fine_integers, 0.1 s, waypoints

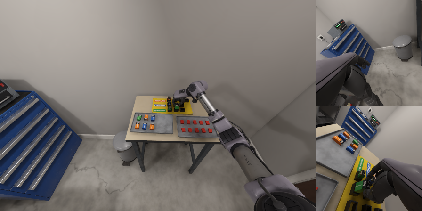R 577 -555 79, 14 -8 -99, 83 55 8, 10, tips 13 29 124, 22 63 126, 5 45 63, -12 42 56, -28 39 51. L 414 301 -9, 0 0 -100, -100 0 0, 96, tips 15 12 123, 26 -105 124, 5 -106 125, -16 -106 122, -40 -102 103. Base. Head -41 45. Camera 221 -54 655, 53 -47 -70, -66 -75 0
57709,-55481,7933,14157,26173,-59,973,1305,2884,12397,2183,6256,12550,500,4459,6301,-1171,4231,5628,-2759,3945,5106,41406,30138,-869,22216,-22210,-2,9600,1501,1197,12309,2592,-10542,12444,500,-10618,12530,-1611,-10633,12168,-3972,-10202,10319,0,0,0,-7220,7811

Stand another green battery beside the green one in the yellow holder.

58170,-55851,7350,14286,26172,-53,0,1930,5148,11689,1994,4072,11662,500,4467,6302,-1166,4283,5574,-2748,3999,5102,41420,30154,-853,22216,-22208,8,9600,1500,1197,12309,2592,-10542,12444,500,-10618,12530,-1612,-10633,12168,-3972,-10202,10319,1,-17,-2,-7130,7839
